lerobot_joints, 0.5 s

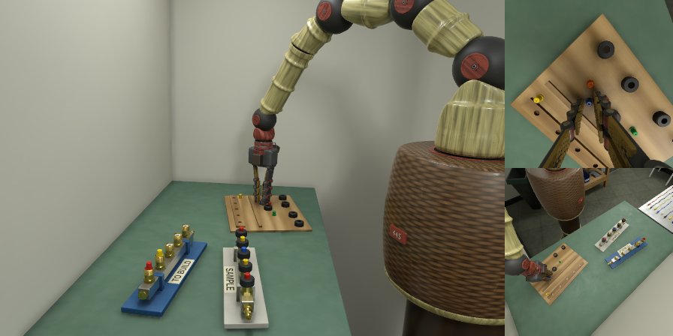R joints 62 51 29 66 0 33 -104, 346 -590 873, 0 1 -100, -67 74 1, 20. Torso joints 410. Base. Camera 771 769 1333, -27 -93 -24, -96 27 3
{"j1.pos": 61.9, "j2.pos": 51.4, "j3.pos": 29.3, "j4.pos": 65.8, "j5.pos": 0.3, "j6.pos": 33.5, "j7.pos": -104.2, "grip.pos": 15, "t1.pos": 409.9, "forward.pos": 0.0, "left.pos": 0.0, "turn_left.pos": 0.0}

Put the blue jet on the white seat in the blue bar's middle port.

{"j1.pos": 62.0, "j2.pos": 51.5, "j3.pos": 29.3, "j4.pos": 65.8, "j5.pos": 0.2, "j6.pos": 33.6, "j7.pos": -104.2, "grip.pos": 6, "t1.pos": 409.9, "forward.pos": 0.0, "left.pos": -0.2, "turn_left.pos": 0.0}
